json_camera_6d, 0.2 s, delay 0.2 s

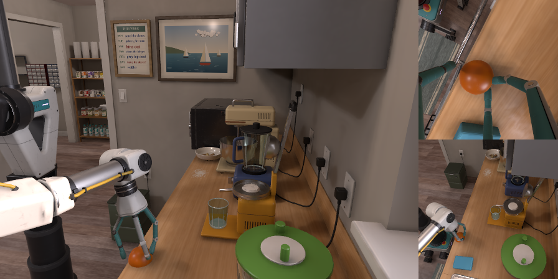R -184 339 816, 22 95 24, 96 -17 -22, 56, tips 0 -78 199, 12 5 199, -11 6 199. Camera 571, 0 -96 -27
{"arm": {"position": [-0.184, 0.339, 0.816], "rotation": [0.165, -0.275, 0.947, 0.961, -0.170, -0.217], "gripper": 0.056, "thumb": [0.000, -0.078, 0.199], "index": [0.012, 0.005, 0.199], "middle": [-0.011, 0.006, 0.199]}}

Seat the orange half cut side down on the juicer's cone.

{"arm": {"position": [-0.191, 0.340, 0.817], "rotation": [0.164, -0.275, 0.947, 0.942, -0.241, -0.233], "gripper": 0.055, "thumb": [0.000, -0.078, 0.199], "index": [0.011, 0.005, 0.199], "middle": [-0.011, 0.006, 0.199]}}
